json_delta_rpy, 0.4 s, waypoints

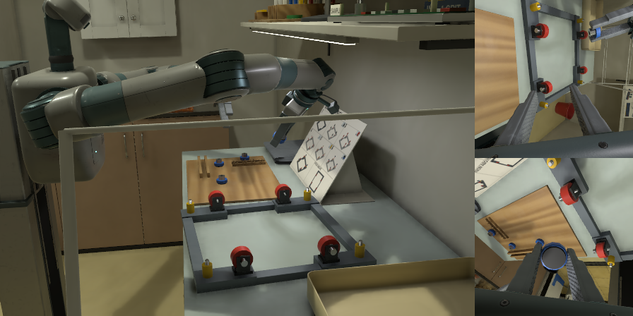R 663 -7 245, -30 54 -78, -60 -75 -28, 40. L 528 226 264, 7 -81 -58, 14 -57 81, 54. Base. Camera 401 -1333 594, 10 95 -29, 99 -11 -3

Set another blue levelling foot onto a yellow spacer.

{"right": {"position": {"x": 74.5, "y": 29.1, "z": -92.0}, "rotation": {"roll": -25.7, "pitch": -15.5, "yaw": 26.7}, "grip": 0.23}, "left": {"position": {"x": -9.1, "y": 124.8, "z": -78.2}, "rotation": {"roll": 26.2, "pitch": 2.8, "yaw": 4.0}}, "base": {"forward": 0.1, "left": 0.1, "turn_left": 0.0}}
